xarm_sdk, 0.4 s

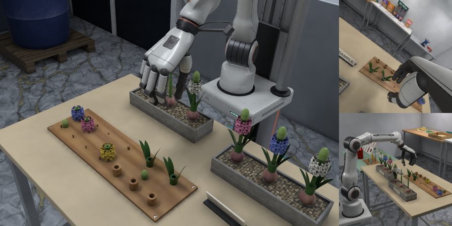R 625 183 205, -2 -1 -100, 100 8 -2, 42, tips 21 35 177, 30 98 178, 6 98 178, -18 99 173, -39 101 155. Base. Camera 1207 818 764, -55 -60 -58, -75 66 3
arm.set_servo_cartesian([624.8, 182.9, 205.4, -179.0, 0.5, 94.5])
arm.set_gripper_position(261)
arm.move_thumb(21.3, 35.0, 176.7)
arm.move_index(30.0, 97.9, 178.1)
arm.move_middle(5.9, 98.4, 178.0)
arm.move_ring(-17.7, 98.9, 172.8)
arm.move_little(-39.0, 101.2, 155.3)
base.move(0.0, 0.0, 0.0)

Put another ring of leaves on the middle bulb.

arm.set_servo_cartesian([690.4, 198.0, 146.3, -179.9, 0.5, 94.0])
arm.set_gripper_position(262)
arm.move_thumb(21.4, 34.7, 176.7)
arm.move_little(-38.9, 101.4, 155.3)
base.move(0.2, 0.0, 0.0)
